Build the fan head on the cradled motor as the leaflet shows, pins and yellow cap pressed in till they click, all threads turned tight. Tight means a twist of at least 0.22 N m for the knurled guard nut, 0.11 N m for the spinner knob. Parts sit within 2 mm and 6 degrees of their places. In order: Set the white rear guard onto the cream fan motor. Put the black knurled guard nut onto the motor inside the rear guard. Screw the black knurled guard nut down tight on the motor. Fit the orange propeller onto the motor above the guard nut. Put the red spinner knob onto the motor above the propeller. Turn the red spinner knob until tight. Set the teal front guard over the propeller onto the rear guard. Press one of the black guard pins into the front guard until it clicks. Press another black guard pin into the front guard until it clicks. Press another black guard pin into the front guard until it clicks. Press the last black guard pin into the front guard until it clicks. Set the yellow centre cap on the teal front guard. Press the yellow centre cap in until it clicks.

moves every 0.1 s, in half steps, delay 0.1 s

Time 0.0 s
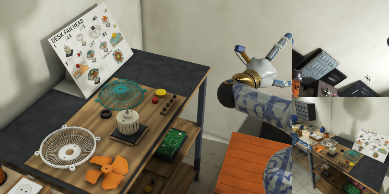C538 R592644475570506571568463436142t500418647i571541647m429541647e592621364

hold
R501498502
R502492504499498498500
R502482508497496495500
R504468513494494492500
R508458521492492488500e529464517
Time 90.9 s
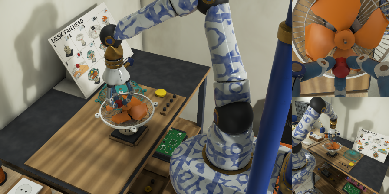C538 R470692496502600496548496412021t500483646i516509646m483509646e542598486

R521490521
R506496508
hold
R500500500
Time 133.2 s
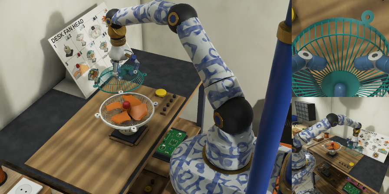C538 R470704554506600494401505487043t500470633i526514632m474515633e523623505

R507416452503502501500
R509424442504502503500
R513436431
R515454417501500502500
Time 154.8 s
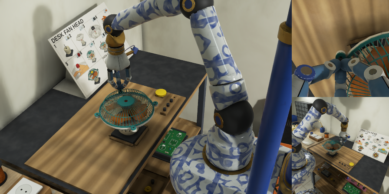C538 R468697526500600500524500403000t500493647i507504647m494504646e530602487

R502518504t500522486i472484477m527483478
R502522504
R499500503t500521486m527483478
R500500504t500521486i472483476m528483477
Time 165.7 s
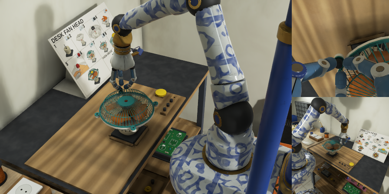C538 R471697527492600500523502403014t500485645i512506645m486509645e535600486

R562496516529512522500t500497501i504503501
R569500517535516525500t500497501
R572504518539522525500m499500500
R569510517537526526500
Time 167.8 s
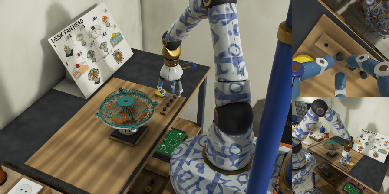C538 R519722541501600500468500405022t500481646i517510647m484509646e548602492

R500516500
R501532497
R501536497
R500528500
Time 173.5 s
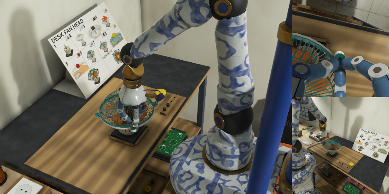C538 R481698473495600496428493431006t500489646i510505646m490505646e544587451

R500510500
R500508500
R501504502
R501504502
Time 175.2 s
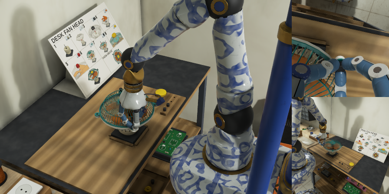C538 R481702473495600496428493431006t500490645i510505645m491506646e542587454

R500500500
R500498500
Rt500525483i468482472m532481472
Rt500520488i474485480m526485480
Ri474486481m525485481
hold
Rt500516491i480489486m520488486
Rt500506497i493496496m507496496
Rt500499500i501500500m500501500
Ri501500500m499501500
Rt500498500i501500500m499501500
Rt500498499i501501499m499501499
Rt500497499i502501499m498501499
hold
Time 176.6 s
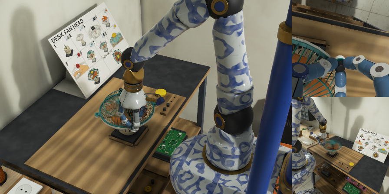C538 R481701473495600496428493431012t500486646i513507646m488507646e542587454

Rt500499500
hold
hold
R500478500t500496502i502502501m498501501
R502458504t500494502m497501501
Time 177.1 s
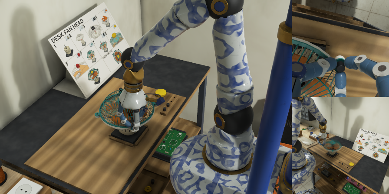C538 R481702473495600496428493431015t500485645i514508645m486508646e542587454

R512444521504500503500t500496501i502502501
R523446542506500508500
R536464565512500512500
R548484583518500513500i501500500
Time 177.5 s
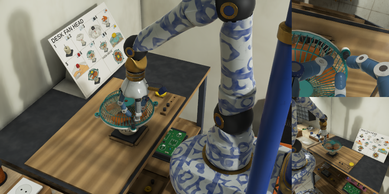C538 R483691477492600498428493431022t500480646i516509646m484509646e548586445

R551494593524500513500
R553498594529500513500
R553502592529500510500
R553504592528500506500
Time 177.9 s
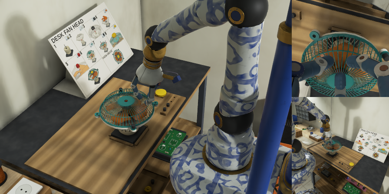C538 R493689496482597513429496430023t500480646i517509646m484509646e552586438

R551512593522500500500
R549522590513500494500
R544542583497500486500
R538562577486500480500
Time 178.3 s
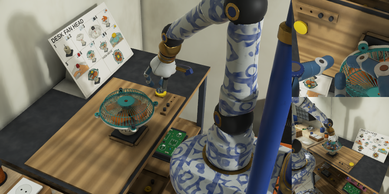C538 R504691515480594527429505429023t500480646i517509646m484509646e552585443

R529580564476500478500
R523590551472500480500
R518588540474498484500e475548626
R516580532479498486500e483550605
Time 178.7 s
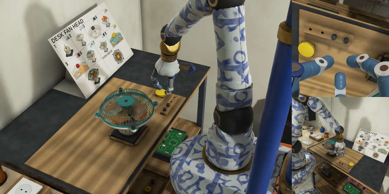C538 R512707529494599511430503428023t500480646i517509646m484509646e546590470

R511564521487500493500e486540572
R505546511496500497500e489526541
R502524504
hold
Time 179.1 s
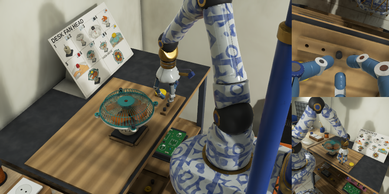C538 R515721534500600499431500427023t500480646i517509646m484509646e543599487

hold
hold
R498516501
R498534501
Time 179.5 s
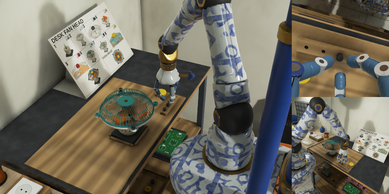C538 R515722534500600500431500427023t500480646i517509646m484509646e543599487

R498538501
R500528500
R500516500500500500500
hold
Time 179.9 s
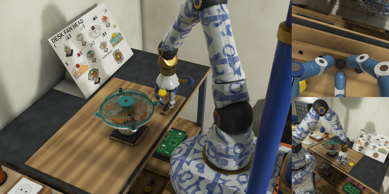C538 R514728534500600500431500427023t500480646i517509646m484509646e541602492

hold
Rt500502500i498499500m502499500
Rt500504500i496498500m504498500
hold
Rt500504500i496498500m504498500
Rt500504500i496498500m504498500
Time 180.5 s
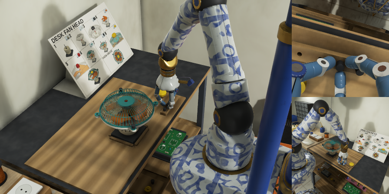C538 R514729534501600500431500427016t500484646i514508646m486508647e540603492

Ri496498500m500501500
Rt500504500i496498500m500500499
Rt500505497i493496496m509495495
Rt500516491i479488485m523487485
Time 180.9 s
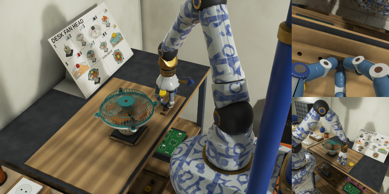C538 R514729534500600500431500427012t500487647i511507647m487508647e541603492

Rt500525483i469481472m533481473
Rt500522486i473484478m528484479
Rt500519488i476486481m524486482
hold
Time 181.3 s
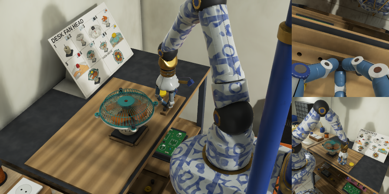C538 R514729534500600500431500427006t500488645i510506645m491505645e540603492

Rt500520488i475485480m524486482
Rm525486481
R499496498t500521487i474484479m526485480
R496478497i473484477m527485479
R493458495500502500500t500522486i472483477
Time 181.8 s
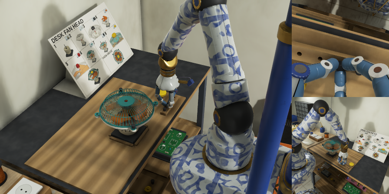C538 R514729534500600500431500427006t500488645i510505645m491505645e541603492

R480436487500508500500t500523485i472483476m528484478
R468422480500514500500t500525483i469481472m530482474
R461412475497522499500t500527481i467480469m532481471
R455410473497532499500
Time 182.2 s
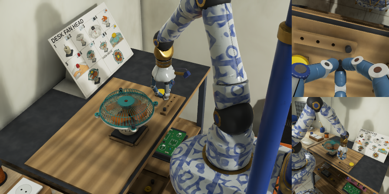C538 R509714531500600501426501433006t500489645i510505645m491505645e541597483

R452410470497546499500
R448412468500556500500
R442420464500560500500
R433428460497564499500
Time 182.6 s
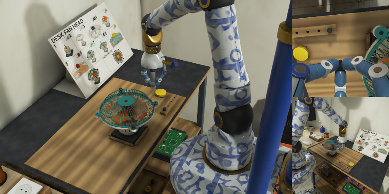C538 R499695524500600501407501463006t500489645i510505645m491505645e541591471

R423448453497564499500
R415466446498564501500
R411482442498564501500
R411494442498564501500
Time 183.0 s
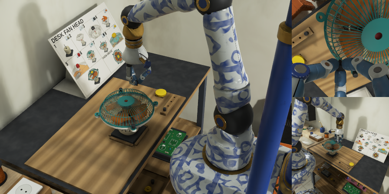C538 R482685514500600500400500508006t500489645i510505645m491505645e538590465

R409500442498564501500
R408500441498564501500
R408502441498556501500
R414508444500548500500
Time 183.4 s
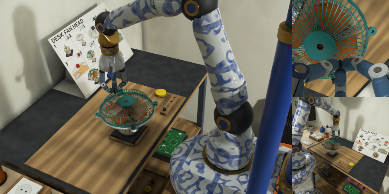C538 R462685502501600500415501552006t500489645i510505645m491505645e529593465

R428522453500538500500
R445534465499526503500
R471540481499514503500
R492540493501506502500
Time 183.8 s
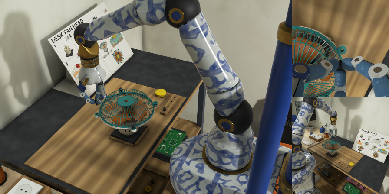C538 R448690493500600499430501571006t500489645i510505645m491505645e518597465

R500524500501502502500
hold
hold
hold
